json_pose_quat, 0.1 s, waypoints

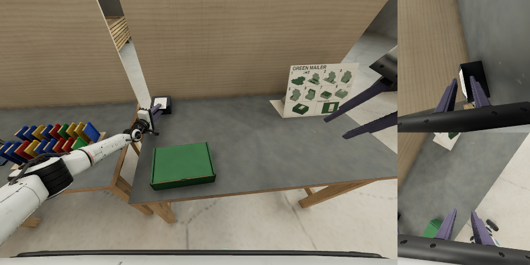R 365 -330 1137, 29 0 -96, -83 -51 -25, 39. L 777 235 857, 95 -24 -17, -17 4 -98, 35. Base. Head 0 48. Camera 148 0 1355, 66 0 -75, 0 -100 0
{"right": {"position": [0.365, -0.330, 1.137], "rotation": [0.072, -0.858, 0.492, -0.126], "gripper": 0.039}, "left": {"position": [0.777, 0.235, 0.857], "rotation": [0.395, -0.469, 0.605, -0.507], "gripper": 0.035}, "base": [0.000, 0.000, 0.000], "head": [0.002, 0.846]}

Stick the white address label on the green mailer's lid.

{"right": {"position": [0.365, -0.330, 1.138]}, "left": {"position": [0.777, 0.236, 0.858], "rotation": [0.396, -0.468, 0.604, -0.508], "gripper": 0.000}, "head": [0.000, 0.846]}
